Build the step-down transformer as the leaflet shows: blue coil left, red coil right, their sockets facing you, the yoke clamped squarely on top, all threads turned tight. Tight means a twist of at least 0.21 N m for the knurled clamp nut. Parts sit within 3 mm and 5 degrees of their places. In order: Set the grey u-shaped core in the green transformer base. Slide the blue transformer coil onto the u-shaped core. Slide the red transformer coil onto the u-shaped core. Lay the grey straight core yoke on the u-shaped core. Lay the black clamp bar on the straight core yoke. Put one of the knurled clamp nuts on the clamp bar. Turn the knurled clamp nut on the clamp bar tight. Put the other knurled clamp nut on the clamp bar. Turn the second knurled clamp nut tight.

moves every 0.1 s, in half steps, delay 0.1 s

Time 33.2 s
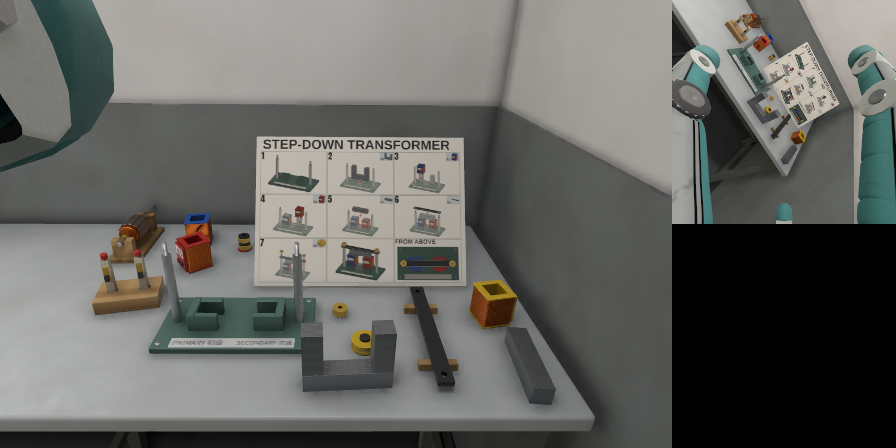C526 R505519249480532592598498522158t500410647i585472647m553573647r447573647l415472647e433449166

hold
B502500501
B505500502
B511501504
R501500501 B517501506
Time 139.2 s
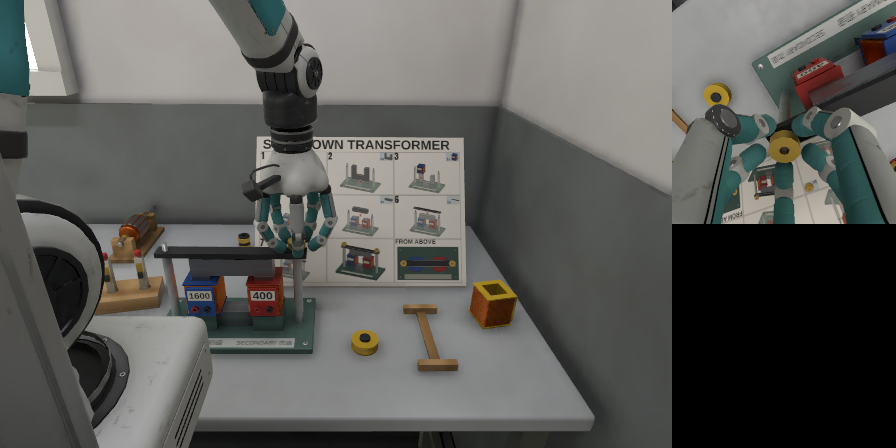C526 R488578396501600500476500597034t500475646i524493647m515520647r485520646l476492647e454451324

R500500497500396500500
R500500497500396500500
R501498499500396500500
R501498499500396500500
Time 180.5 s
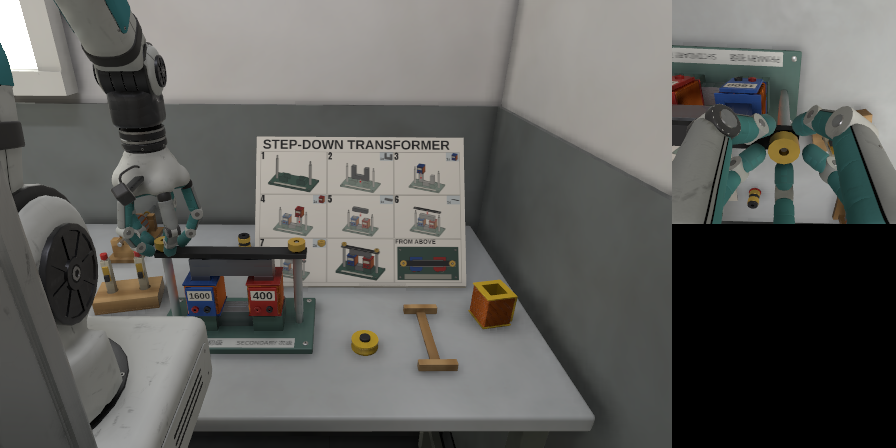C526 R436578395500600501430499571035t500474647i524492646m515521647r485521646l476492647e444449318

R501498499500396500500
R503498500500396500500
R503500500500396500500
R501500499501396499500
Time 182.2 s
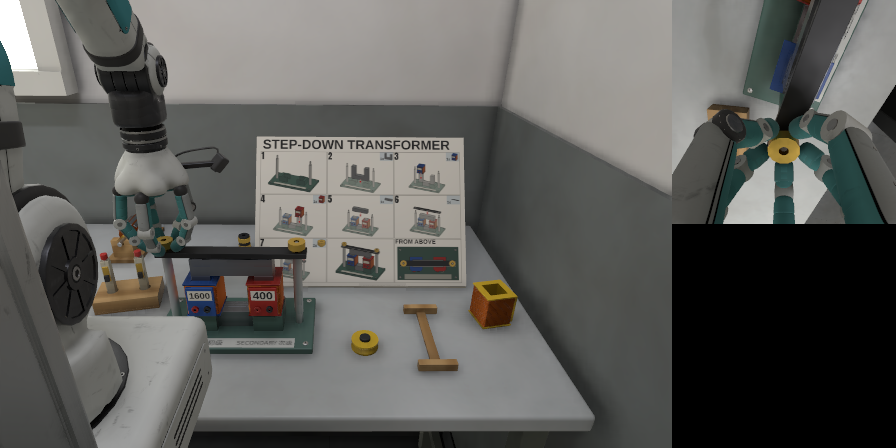C526 R436578395500600500443500418026t500479647i520493647m512517647r487518646l480494647e444450318

R501500499500512500500t500509494i487505492m491488491r507490493l515505491
R503500497500544500500t500510494i487505492m491487491r507490493l516505491
R503498497500580500500t500508496i489504494m492490494r505492495l513504493
R503498497501600501500t500509495i487505493m491488492r506490494l516504491
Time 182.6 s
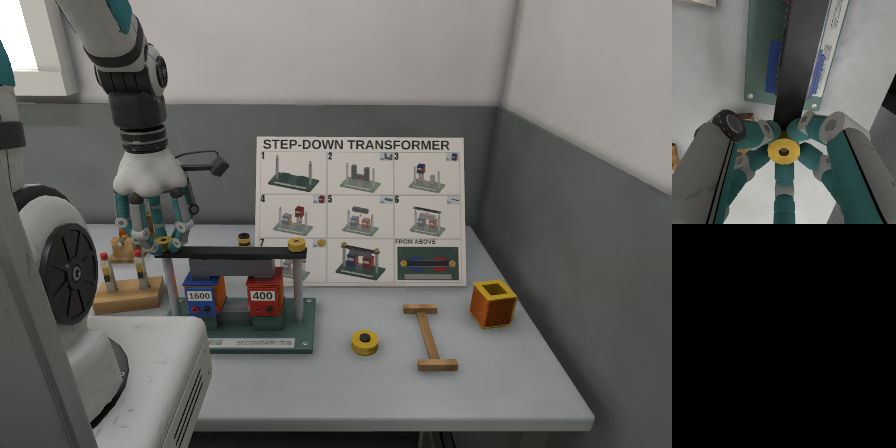C526 R436579395500600500425500434022t500481645i518493646m511516646r489516645l481495646e444450318

R501498499501604501500t500513493i482507489m488483488r510486490l521505487
R501496499500604500500t500515491i480508487m486481486r511483488l523506485
R501496499500604500500
R501496499500604500500
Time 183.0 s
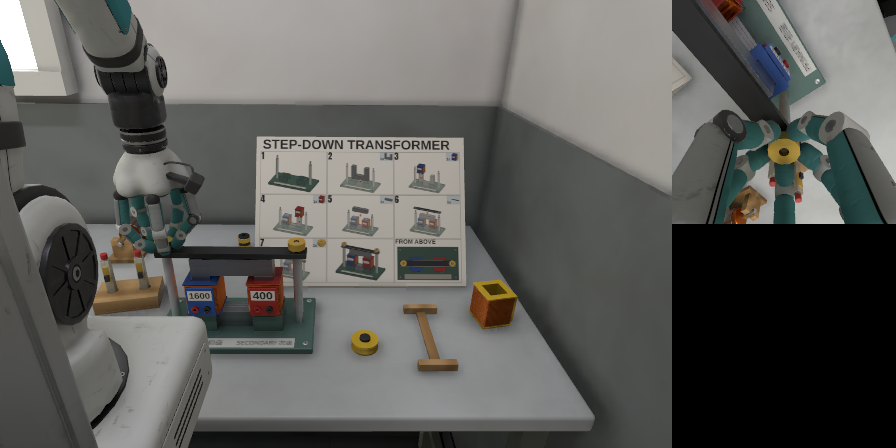C526 R436579395500600500400500506021t500481645i518494645m511515646r489515645l482495646e444450318

R503496497500604500500l523506485
R501496499500604500500t500515491i479508486m486480485r511483488l524506484
R501496499501604501500
R503496497501604501500
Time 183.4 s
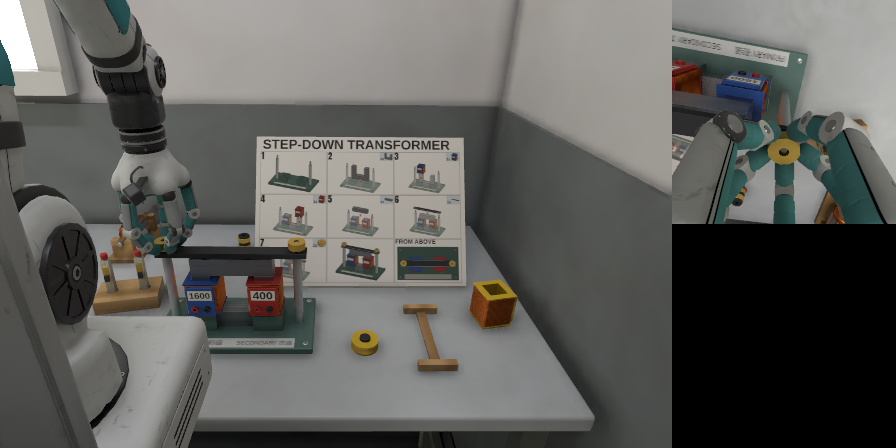C526 R436579395501600500427500568021t500481645i518494645m511515646r489515645l482495646e444450318

R503496497500604500500t500516491i479509486l525505484
R501496499500604500500
R501496499500604500500
R501496499501604501500
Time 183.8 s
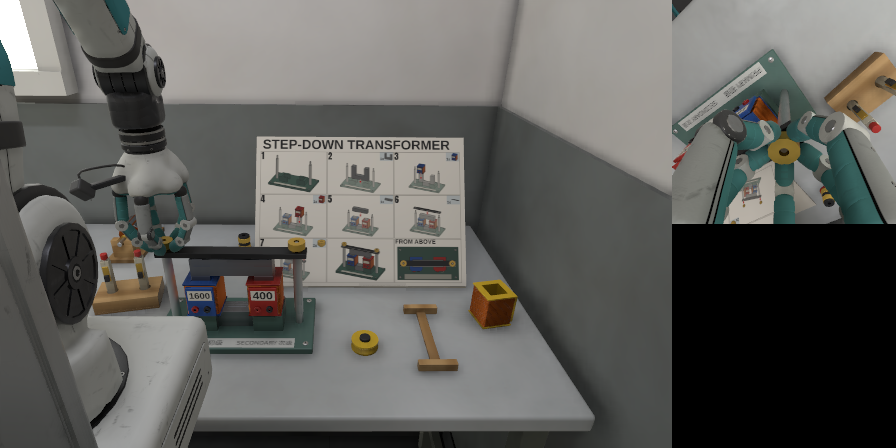C526 R436579395501600500507500600021t500481645i518494645m511515646r489515645l482494646e444450318

R501496499501604501500
R503496497500604500500
R501496499500604500500t500515491l524507484
R501496499500604500500
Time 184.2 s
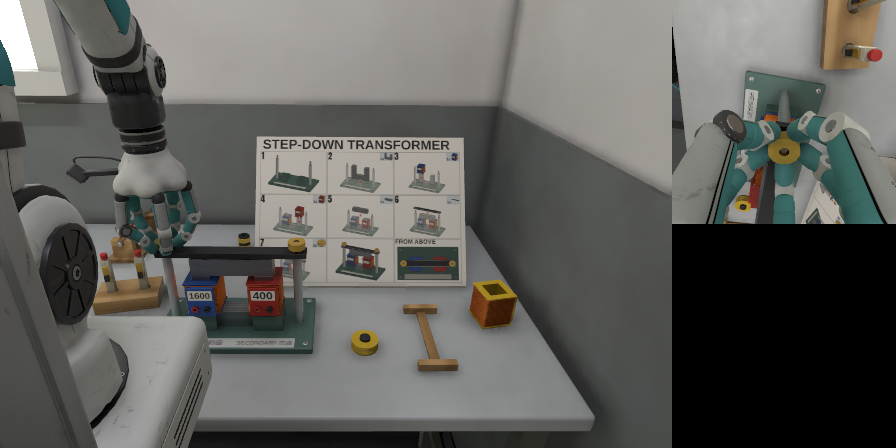C526 R436579395501600500569500573021t500481645i518494645m511515646r489515645l482494646e444450319

R503496497501604501500
R503496497501604501500
R501496499500604500500
R501496499500604500500
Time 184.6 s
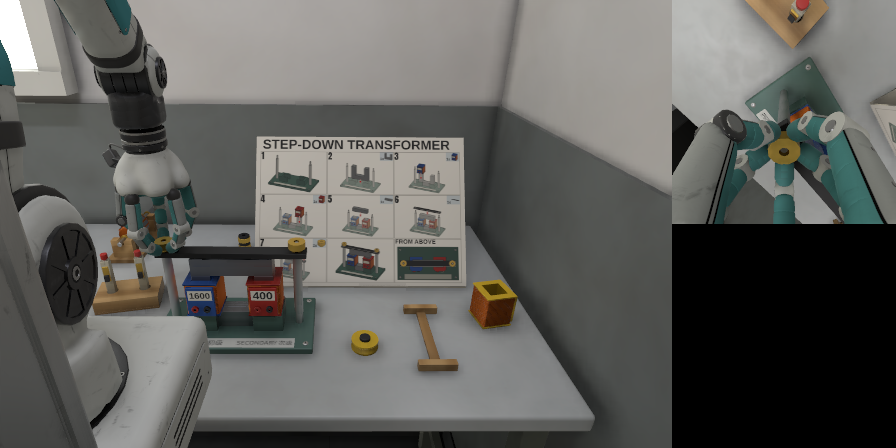C526 R436579395500600500600500493021t500481645i518494645m511515646r489515645l482494646e444450319

R503496497500604500500
R503494497500604500500
R501494499500604500500
R503496497500604500500t500516491m487479485
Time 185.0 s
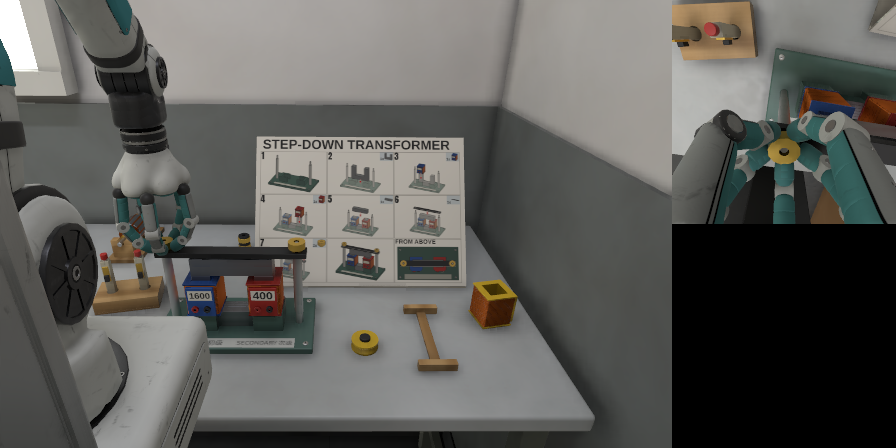C526 R436579395500600499566499425021t500481645i518494645m511515646r489515645l482494646e444450319

R503494497500578500500
R503494497500536500500
hold
hold
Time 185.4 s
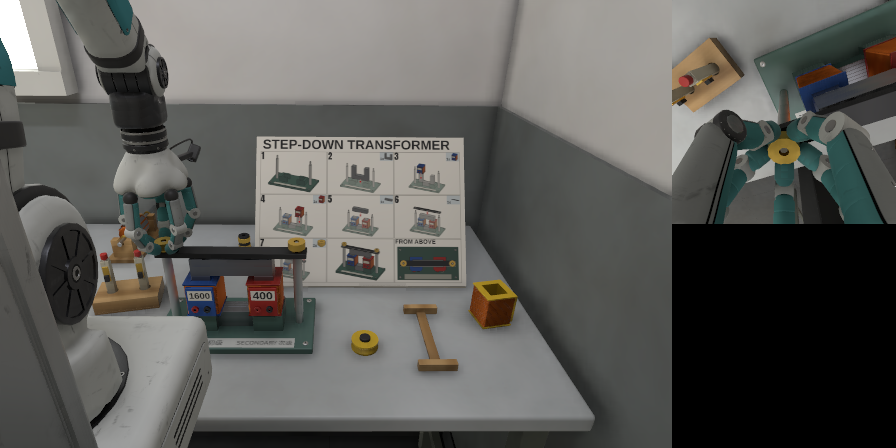C526 R436579395500600499526499403021t500481645i518494645m511515646r489515645l482494646e444450319

R503496497500498500500t500511494i485507491m490485490r507488493l518505490
R503496497500496500500t500503498i495502497m497495497r502496498l505502497
Rt500499500i501500500m501500500r500501500l499500500
R501496499500498500500m501500500
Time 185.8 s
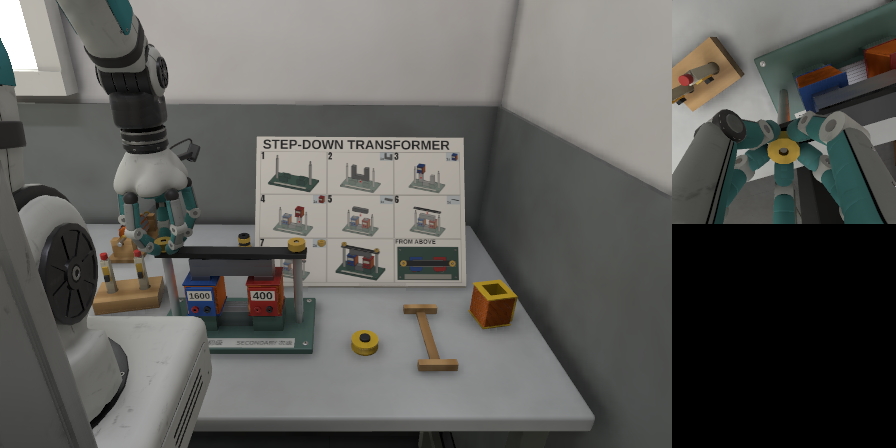C526 R436579395500600499527499404023t500480646i518493646m511516646r489516645l481494646e444450319

R501498499500496500500m501500500r500501500
R501498499500488500500t500500499i500500499m500500499l500500499
R503498497500454500500t500498499i502499499m501502499r499502499l498499499
R503498497501418501500
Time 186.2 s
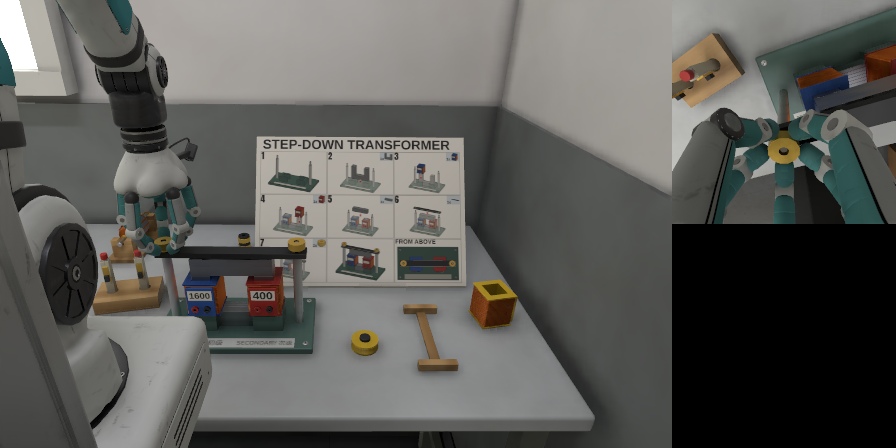C526 R436579395500600499536499407026t500479645i520493645m512517646r488517645l480494646e444450319

R501498499501400501500t500498500i502499500m501501500
R501498499500398500500m501501501l498499501
R501500499500398500500t500498501i502500501m502502501r499501501
R501500499500398500500r498501502
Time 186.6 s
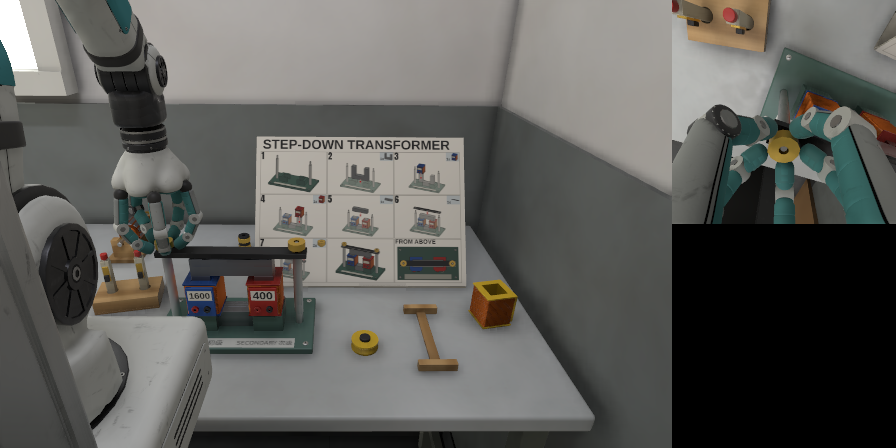C526 R436578395500600499585500447030t500477645i522492645m513519646r487519644l478493646e444450319

R501498499500398500500i502500501r498501502l499500500
R501498499500398500500t500499501r499501501l499500500
R501498499500398500500
R503500497500398500500
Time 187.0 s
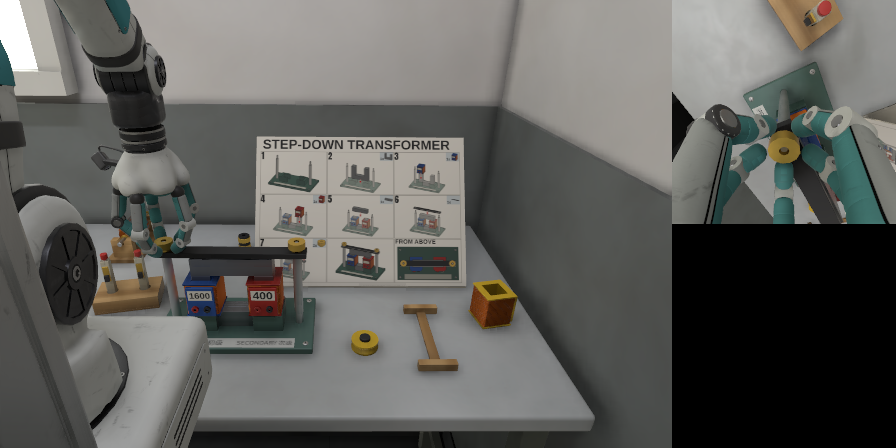C526 R436579395501600500595500530034t500475646i523492646m515520646r485520646l476492646e444450319

R503500497500398500500
R501498499500398500500
R501498499500396500500
R501498499500396500500
